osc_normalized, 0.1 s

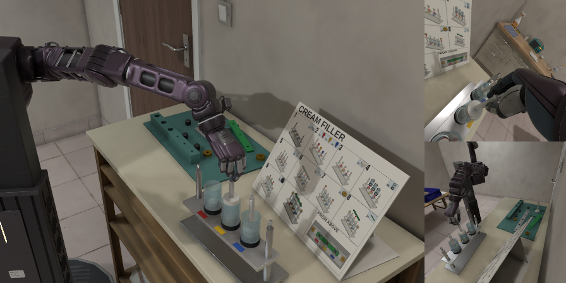R -359 -662 241, 1 0 -100, -80 -60 0, 5, tips 13 29 104, 20 47 105, 6 47 106, -8 35 50, -18 34 46. Base. Camera -1225 -563 862, 85 -5 -52, -7 -100 -1

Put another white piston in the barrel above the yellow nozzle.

[0.000, 0.000, 0.000, 0.000, 0.000, 0.000, 1.00, 0.000, 0.000, 0.000, 0.000, 0.000, 0.000, 0.000, 0.000, 0.000, 0.000, 0.000, 0.000, 0.000, 0.000, 0.000, 0.000, 0.000, 0.000]
